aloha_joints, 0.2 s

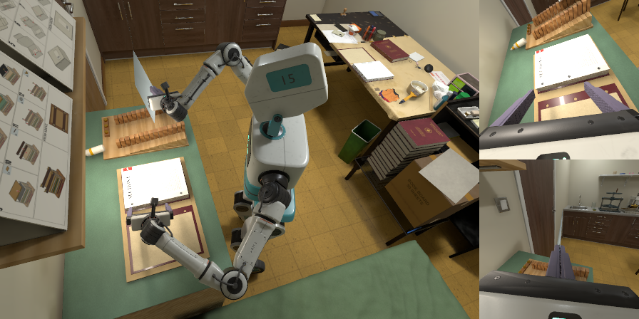R joints 138 3 -136 93 79 -95 -50, 586 -231 347, 57 -76 -30, -81 -57 -12, 1. L joints 45 63 -38 100 -80 67 -51, 521 235 123, 32 -63 -71, -94 -31 -15, 128. Torso joints 375. Base. Camera 243 693 1151, -6 -59 -80, -99 -5 12
[0.792, 1.099, -0.664, 1.754, -1.394, 1.176, -0.889, 1.00, 2.406, 0.052, -2.369, 1.629, 1.371, -1.657, -0.866, 0.01, 0.375, 0.000, 0.000, 0.000]

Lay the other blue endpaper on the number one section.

[0.794, 1.100, -0.663, 1.756, -1.395, 1.177, -0.886, 1.00, 2.400, 0.216, -2.281, 1.810, 1.163, -1.606, -0.785, 0.01, 0.374, 0.000, 0.000, 0.000]
